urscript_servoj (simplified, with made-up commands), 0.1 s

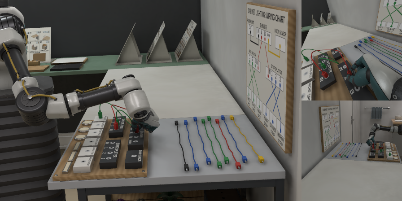R joints 13 48 89 98 -79 -13, 431 -326 875, -29 60 -74, 90 44 1, 0, tips 17 36 124, 16 59 126, 7 45 63, -10 43 56, -22 42 51. Torso joints 345. Base. Camera 124 -1781 1363, 23 94 -25, 97 -26 -6
servoj([0.2237, 0.8462, 1.5467, 1.7157, -1.3805, -0.2342])
rq_move(254)
set_thumb([0.017, 0.036, 0.124])
set_index([0.016, 0.059, 0.126])
set_middle([0.007, 0.045, 0.063])
set_ring([-0.010, 0.043, 0.056])
set_little([-0.022, 0.042, 0.051])
set_torso([0.345])
set_base([0.000, 0.000, 0.0000])

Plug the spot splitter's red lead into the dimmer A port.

servoj([0.2211, 0.8474, 1.5571, 1.7088, -1.3796, -0.2221])
rq_move(246)
set_thumb([0.017, 0.033, 0.124])
set_index([0.016, 0.062, 0.126])
set_little([-0.021, 0.042, 0.051])
set_base([0.000, 0.000, 0.0006])
